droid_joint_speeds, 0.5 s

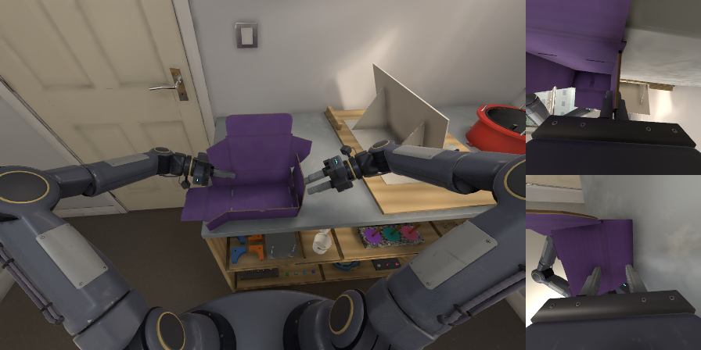R joints 32 19 16 104 33 71 -29, 420 -176 83, 3 85 -53, -2 -53 -85, 45. L joints 28 44 32 90 34 60 69, 512 65 62, -1 -94 -33, 100 1 -4, 3. Torso joints 387. Base. Head -4 48. Camera 50 -6 560, 67 -5 -74, -8 -100 0

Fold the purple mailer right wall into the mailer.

[-0.38, -0.10, 0.01, 0.09, -0.35, -0.36, 0.49, 0.59, 0.00, 0.00, 0.00, 0.00, 0.00, 0.00, 0.00, 1.00, 0.000, 0.000, 0.000, 0.000, 0.00, 0.00]
